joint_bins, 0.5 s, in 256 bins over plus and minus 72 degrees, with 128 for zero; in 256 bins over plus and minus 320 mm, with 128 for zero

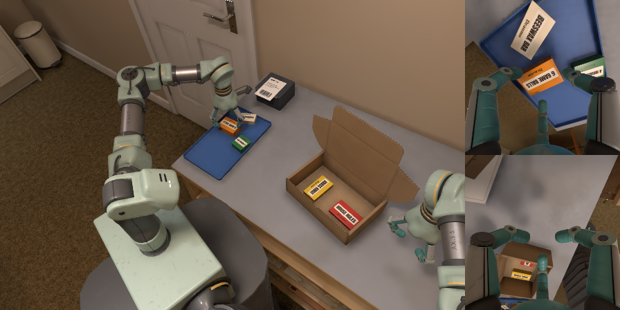R joints 110 47 -103 88 -114 113 12, 531 -311 136, 0 -1 -100, -99 16 0, 44, tips 0 -30 132, 26 15 133, -26 15 133. L joints 109 64 -112 99 -114 102 -75, 471 410 59, -1 0 -100, 24 -97 0, 73, tips 0 44 147, 39 -23 147, -39 -22 147. Torso joints 245. Base. Camera 62 -367 978, 27 55 -79, 79 -59 -14

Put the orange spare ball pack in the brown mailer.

128 128 128 128 128 128 128 80 128 128 128 128 128 128 128 128 128 123 128 128 128 128 123 130 74 128 125 128 124 130 127 132 130 127 128 128 128 128
